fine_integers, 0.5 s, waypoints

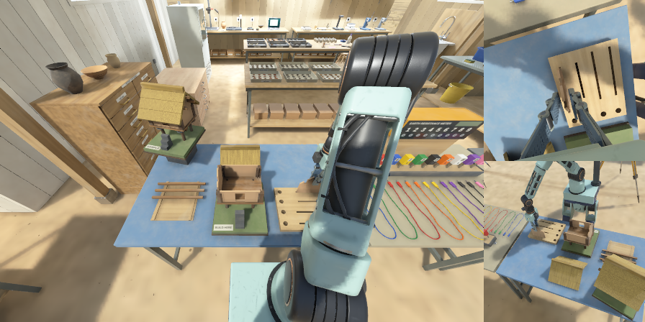R 457 -208 110, 0 0 -100, -100 0 0, 23. Base. Head 0 47. Camera 0 135 721, 69 0 -73, 0 -100 0
45705,-20834,11007,22172,-22217,-14,2302,0,0,0,8,8156

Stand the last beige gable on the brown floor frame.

45705,-20834,11007,22176,-22216,-4,0,-2,12,0,0,8156
